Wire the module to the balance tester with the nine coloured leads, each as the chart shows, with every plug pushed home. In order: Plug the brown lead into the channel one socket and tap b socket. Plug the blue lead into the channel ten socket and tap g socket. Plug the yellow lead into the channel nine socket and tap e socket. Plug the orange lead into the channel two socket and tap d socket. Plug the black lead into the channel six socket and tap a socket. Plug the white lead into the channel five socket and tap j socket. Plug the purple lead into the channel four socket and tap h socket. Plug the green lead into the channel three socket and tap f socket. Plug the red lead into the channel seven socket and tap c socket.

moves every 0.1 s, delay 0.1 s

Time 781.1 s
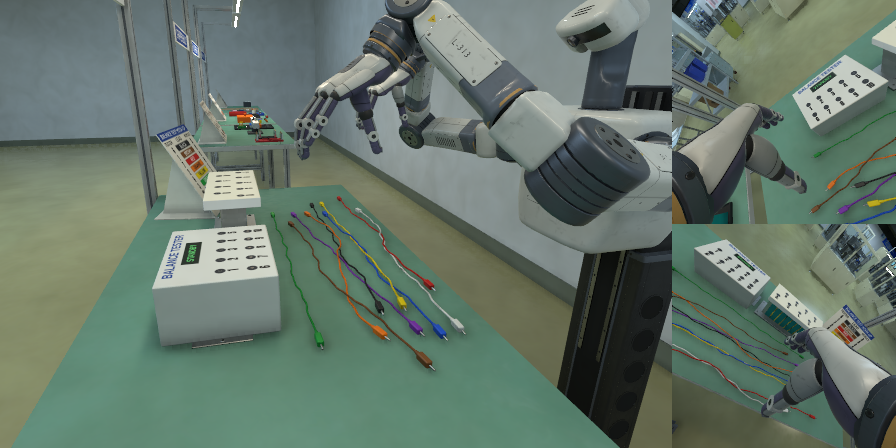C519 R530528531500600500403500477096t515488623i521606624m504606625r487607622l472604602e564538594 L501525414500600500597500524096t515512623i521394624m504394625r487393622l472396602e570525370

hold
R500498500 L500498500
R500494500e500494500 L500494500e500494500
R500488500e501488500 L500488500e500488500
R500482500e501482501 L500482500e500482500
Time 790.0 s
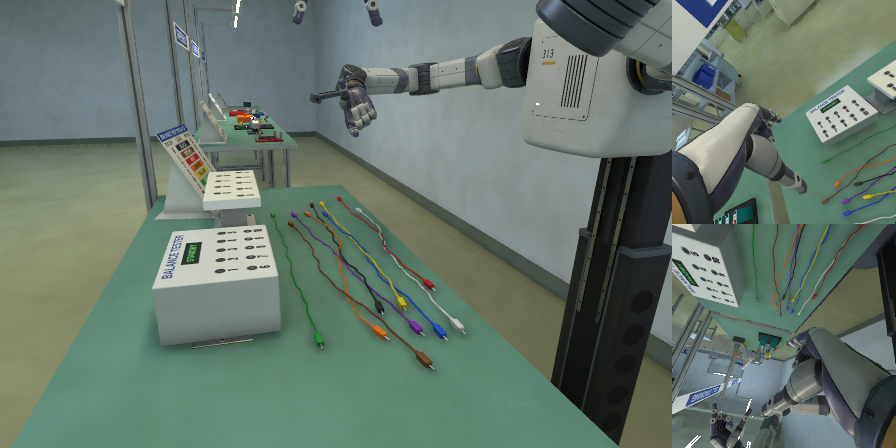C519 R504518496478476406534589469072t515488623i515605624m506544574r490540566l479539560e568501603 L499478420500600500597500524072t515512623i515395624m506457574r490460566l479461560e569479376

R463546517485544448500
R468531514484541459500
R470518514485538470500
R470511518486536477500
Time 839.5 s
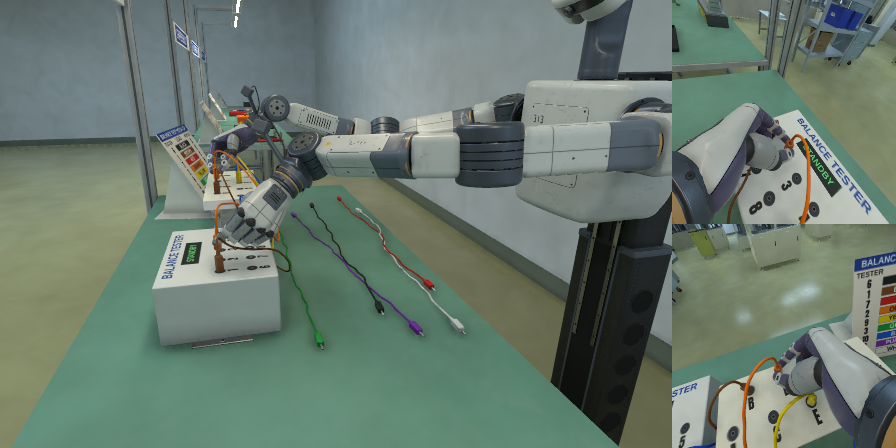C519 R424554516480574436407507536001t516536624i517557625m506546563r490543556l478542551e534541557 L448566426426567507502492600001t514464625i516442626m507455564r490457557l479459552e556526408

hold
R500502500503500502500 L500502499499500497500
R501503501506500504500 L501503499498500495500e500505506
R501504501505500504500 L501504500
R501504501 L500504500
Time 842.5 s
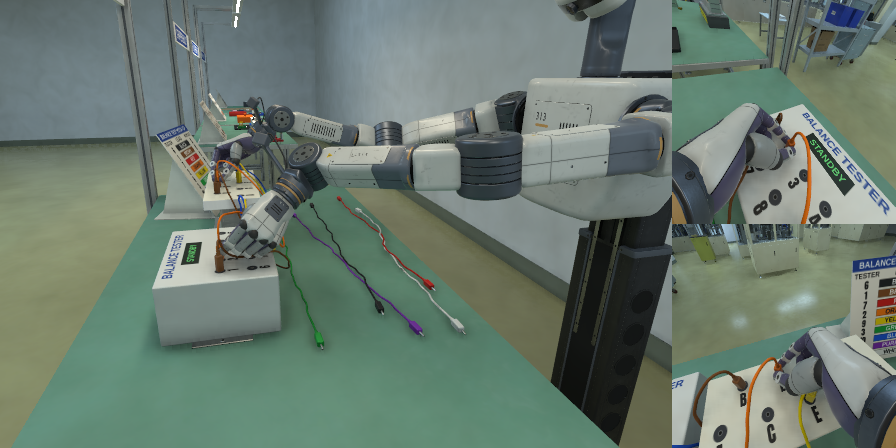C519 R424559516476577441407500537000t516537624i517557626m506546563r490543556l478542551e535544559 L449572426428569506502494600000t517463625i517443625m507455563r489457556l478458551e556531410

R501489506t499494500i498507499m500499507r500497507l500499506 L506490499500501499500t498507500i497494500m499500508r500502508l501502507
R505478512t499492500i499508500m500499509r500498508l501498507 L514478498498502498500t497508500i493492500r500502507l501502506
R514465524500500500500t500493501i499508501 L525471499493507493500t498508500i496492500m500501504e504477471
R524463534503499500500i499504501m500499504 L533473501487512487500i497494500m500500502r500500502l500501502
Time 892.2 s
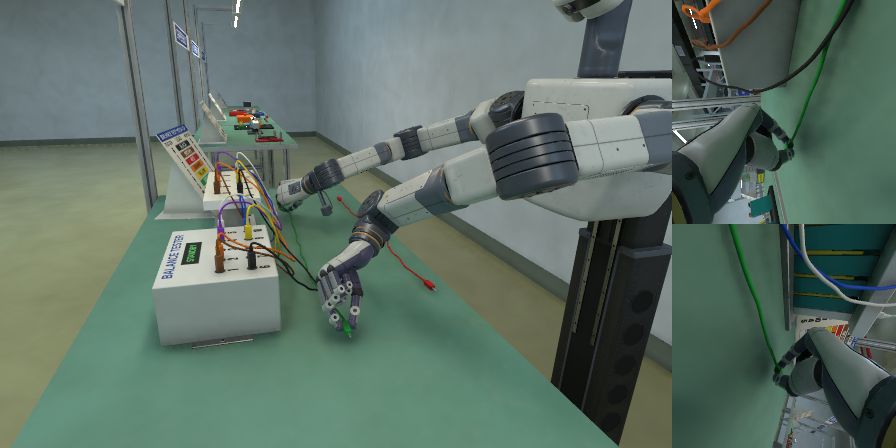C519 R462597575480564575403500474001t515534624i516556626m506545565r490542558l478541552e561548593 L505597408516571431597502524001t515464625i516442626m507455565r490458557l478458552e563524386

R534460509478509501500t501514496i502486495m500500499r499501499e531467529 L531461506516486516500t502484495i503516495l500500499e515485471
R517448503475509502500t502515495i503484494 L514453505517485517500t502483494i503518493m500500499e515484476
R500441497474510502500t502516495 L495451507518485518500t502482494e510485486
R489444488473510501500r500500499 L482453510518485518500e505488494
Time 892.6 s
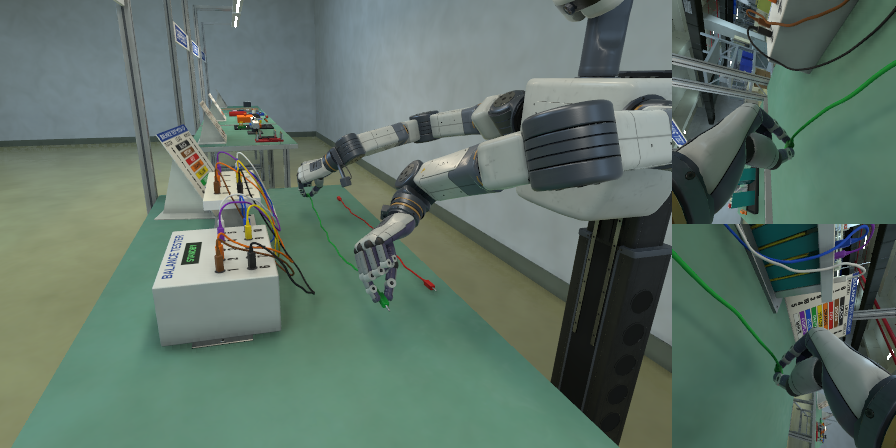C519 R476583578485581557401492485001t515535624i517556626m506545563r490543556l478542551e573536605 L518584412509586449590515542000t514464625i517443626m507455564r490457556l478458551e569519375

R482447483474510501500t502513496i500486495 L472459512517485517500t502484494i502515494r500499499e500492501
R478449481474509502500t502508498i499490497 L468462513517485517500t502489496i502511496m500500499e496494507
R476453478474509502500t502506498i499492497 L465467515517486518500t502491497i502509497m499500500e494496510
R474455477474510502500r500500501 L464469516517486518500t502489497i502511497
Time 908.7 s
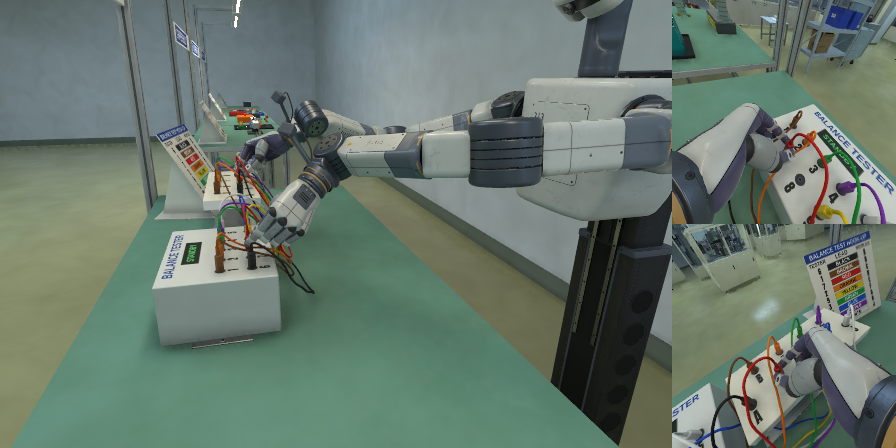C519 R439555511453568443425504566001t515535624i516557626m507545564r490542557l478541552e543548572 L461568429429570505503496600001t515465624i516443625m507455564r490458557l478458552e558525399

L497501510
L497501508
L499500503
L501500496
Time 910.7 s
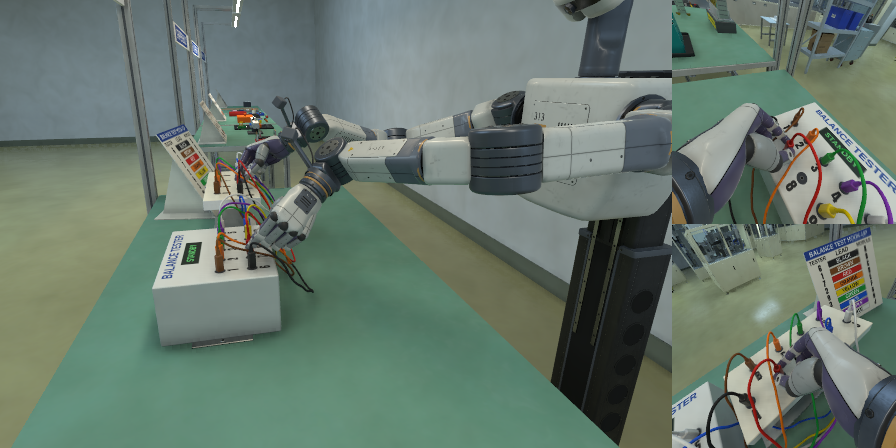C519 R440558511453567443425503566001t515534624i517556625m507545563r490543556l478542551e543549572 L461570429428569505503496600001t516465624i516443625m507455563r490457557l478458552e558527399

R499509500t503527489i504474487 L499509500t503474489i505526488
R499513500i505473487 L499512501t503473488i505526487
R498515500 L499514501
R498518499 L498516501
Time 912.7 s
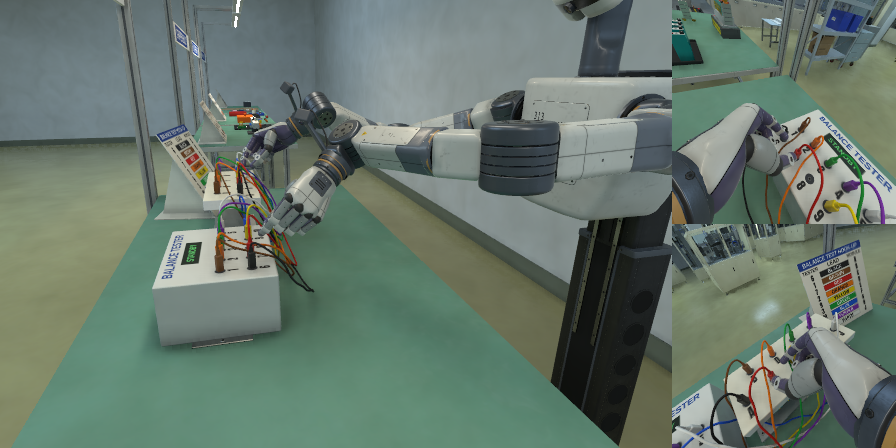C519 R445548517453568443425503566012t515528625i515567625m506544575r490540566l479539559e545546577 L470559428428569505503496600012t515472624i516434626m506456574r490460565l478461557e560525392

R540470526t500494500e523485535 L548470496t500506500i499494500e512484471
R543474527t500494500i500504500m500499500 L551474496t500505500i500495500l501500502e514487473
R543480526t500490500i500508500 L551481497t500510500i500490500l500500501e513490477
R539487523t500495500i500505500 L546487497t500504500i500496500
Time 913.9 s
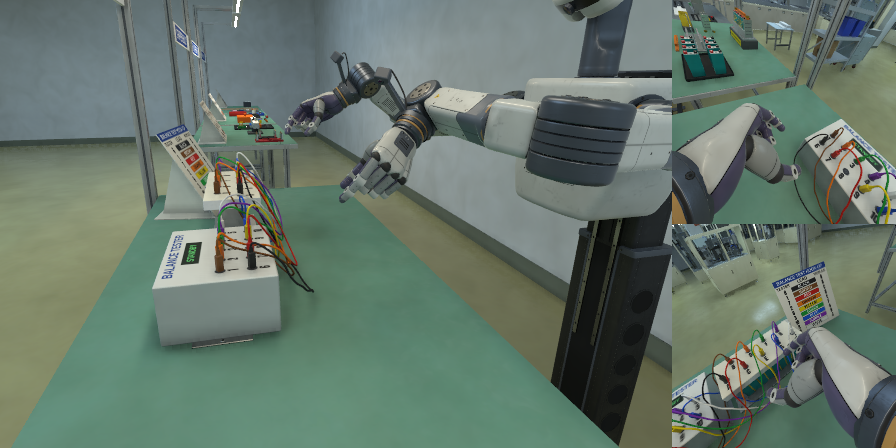C519 R474532535453568443425503566039t515509625i515584625m506543575r490540566l479539559e567534601 L503544426428570505503496600041t515491624i515415626m506456574r490460566l478461559e569517375

hold
hold
hold
hold
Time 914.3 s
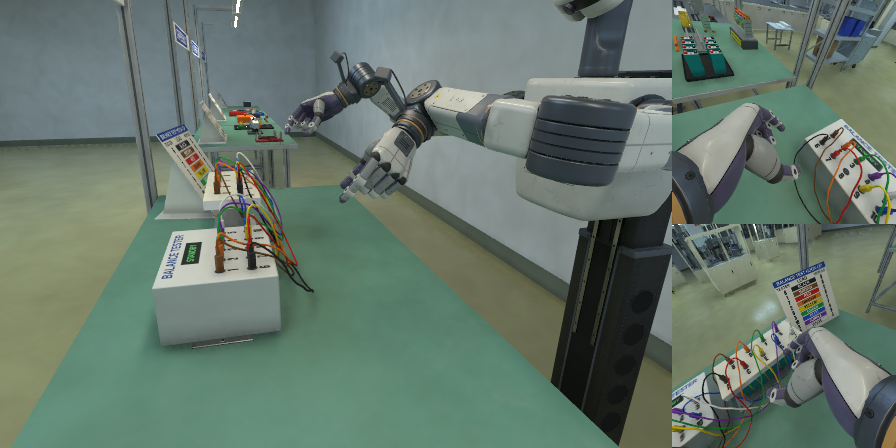C519 R474532535453568443425504566039t515509625i515584625m506543575r490540566l479539559e567534601 L503544426428570505503496600041t515491624i515415626m506456574r490460566l478461559e569517375

hold
hold
hold
hold
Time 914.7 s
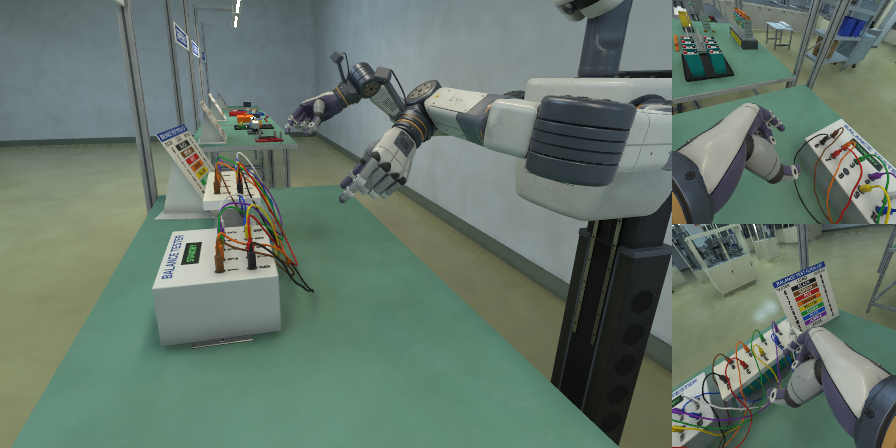C519 R474532535453568443425504566039t515509625i515584625m506543575r490540566l479539559e567534601 L503544426428570505503496600041t515491624i515415626m506456574r490460566l478461559e569517375

done
